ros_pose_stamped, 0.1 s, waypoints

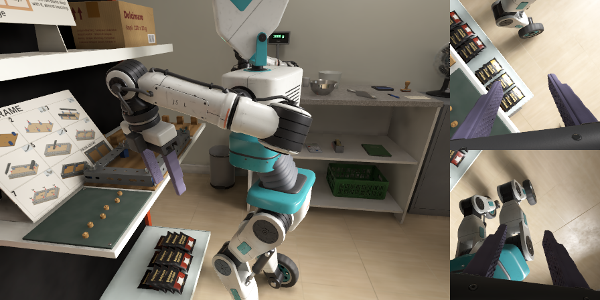R 231 -294 107, -26 14 -96, -49 -87 0, 56. L 72 498 113, -3 -24 -97, -99 14 0, 70. Base. Camera -322 892 435, 47 -79 -40, -86 -51 -1
right_pose: {position: {x: 0.2312, y: -0.2938, z: 0.1070}, orientation: {x: -0.957, y: 0.251, z: 0.144, w: 0.036}}
right_gripper: {position: 0.0562}
left_pose: {position: {x: 0.0720, y: 0.4977, z: 0.1127}, orientation: {x: 0.651, y: -0.749, z: 0.082, w: 0.092}}
left_gripper: {position: 0.0705}
base: {forward: 0.0000, left: 0.0000, turn_left: 0.000}

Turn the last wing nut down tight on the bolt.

finished: true
